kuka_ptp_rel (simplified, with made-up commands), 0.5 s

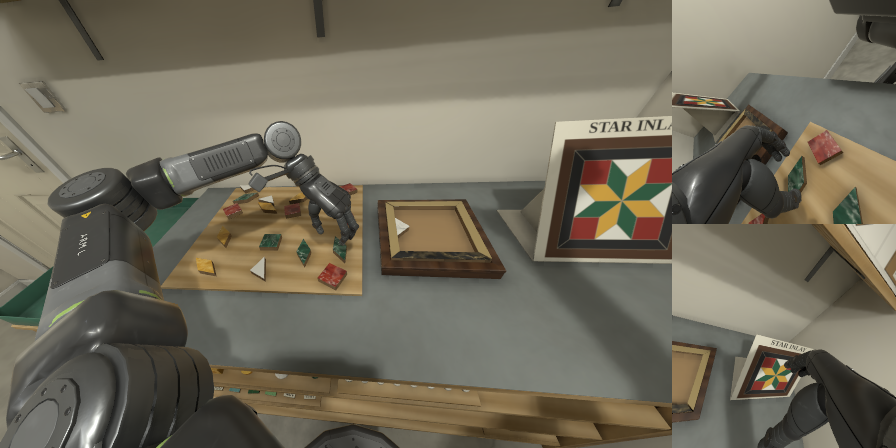R joints 133 18 -83 56 -95 95 -142, 599 -116 1229, 0 0 -100, 100 0 0, 96, tips 15 -12 123, 21 106 124, 4 106 125, -13 107 122, -28 104 102. L joints 119 76 -104 106 125 -73 -57, 419 305 927, 1 2 -100, -12 99 2, 48, tips 15 -15 124, 23 -78 125, 6 -79 125, -10 -40 66, -22 -39 60. Torso joints 198. Base. Head 36 35. Camera 135 53 1290, 58 48 -66, 58 -81 -8

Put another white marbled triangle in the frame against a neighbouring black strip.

R: PTP_REL {A1 -0.06, A2 -0.01, A3 -0.01, A4 -0.13, A5 -0.01, A6 -0.06, A7 -0.11}
L: PTP_REL {A1 -1.84, A2 17.30, A3 3.03, A4 4.05, A5 1.15, A6 -15.08, A7 -17.71}
